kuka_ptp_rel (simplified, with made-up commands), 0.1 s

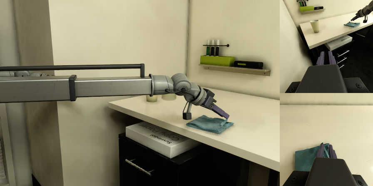R joints 32 224 224 21 -37 -25, 957 -680 787, 79 -25 -56, -30 -95 0, 16. L joints -27 15 15 0 -24 0, 628 -125 824, 81 -41 -41, -45 -89 0, 14. Torso joints 431. Camera 149 -1140 1068, 63 74 -22, 76 -65 0

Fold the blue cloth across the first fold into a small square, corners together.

R: PTP_REL {A1 0.46, A2 -4.1, A3 -4.1, A4 4.45, A5 -0.81, A6 -5.17}
